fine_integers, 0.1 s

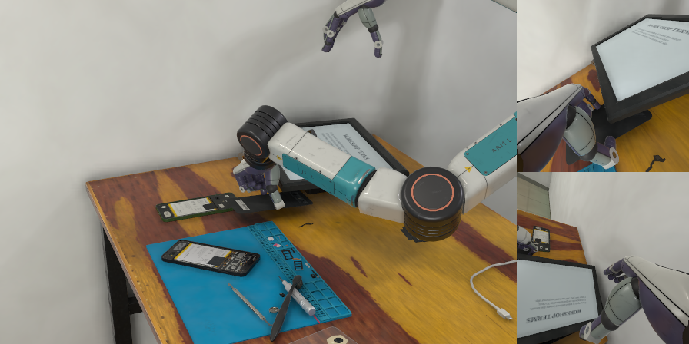R 541 13 274, 0 0 -100, 100 0 0, 93, tips 15 -10 122, 21 103 119, 4 105 123, -13 105 119, -28 101 98. L 614 284 27, -15 -13 -98, -70 71 1, 32, tips 16 -12 111, 15 -86 112, 7 -32 73, -8 -29 67, -16 -31 58. Camera 44 1599 692, 38 -84 -39, -91 -40 -2
54064,1321,27409,-22213,-22210,12,9310,1482,-972,12204,2128,10338,11906,393,10506,12291,-1256,10536,11947,-2838,10149,9843,61428,28359,2745,11237,-27293,956,3222,1560,-1197,11071,1488,-8611,11162,678,-3227,7318,-789,-2920,6676,-1649,-3101,5835

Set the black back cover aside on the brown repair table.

54071,1326,27397,-22217,-22210,3,9310,1481,-970,12205,2128,10337,11907,393,10506,12291,-1256,10535,11947,-2838,10148,9844,61172,28938,2750,11235,-27287,955,1757,1507,-1717,11009,1572,-7730,11118,686,-3212,7380,-820,-2912,6575,-1590,-3101,5892
